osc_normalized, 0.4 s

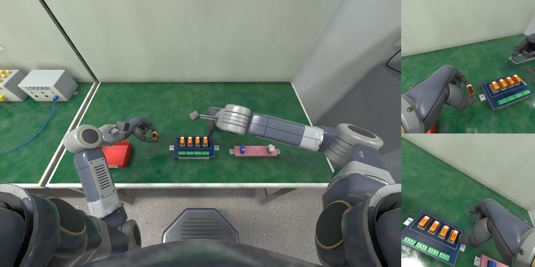R 463 -32 112, 0 20 -98, 100 1 0, 34, tips 15 13 124, 15 80 126, 6 44 75, -10 40 66, -21 39 60. L 424 184 112, 0 -54 -84, -100 0 0, 13, tips 16 -28 125, 15 -66 126, 7 -45 62, -10 -43 56, -22 -42 51. Base. Head 0 57. Camera 103 0 632, 54 0 -84, 0 -100 0

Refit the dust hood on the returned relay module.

[0.000, 0.000, 0.000, 0.000, 0.000, 0.000, -1.00, -0.001, -0.147, -0.012, 0.032, 0.143, -0.013, -0.014, 0.350, 0.293, -0.014, 0.398, 0.350, -0.052, 0.348, 0.300, 0.000, 0.000, 0.000, 0.000, 0.000, 0.000, 1.00, 0.000, 0.000, 0.000, 0.000, 0.000, 0.000, 0.000, 0.000, 0.000, 0.000, 0.000, 0.000, 0.000, 0.000, 0.000, 0.000, 0.000, 0.000, 0.000, 0.000]
